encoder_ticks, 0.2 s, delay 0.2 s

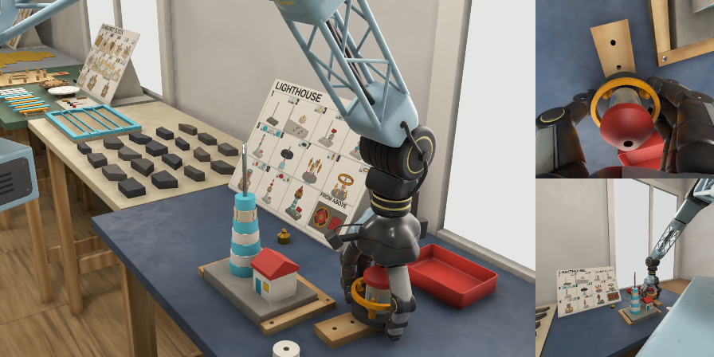R joints 76 58 34 99 -45 38 -67, 491 -525 31, 2 4 -100, 65 76 4, 86, tips 0 -56 176, 30 44 178, 0 54 178, -30 45 178. Torso joints 569. Camera -281 -840 576, 76 53 -37, 57 -82 0
2910,2713,2431,3170,1533,2481,1284,86,0,-56,176,30,44,178,0,54,178,-30,45,178,569

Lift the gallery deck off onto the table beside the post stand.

2907,2716,2428,3169,1531,2477,1286,91,0,-59,176,30,46,178,0,56,178,-30,47,178,569
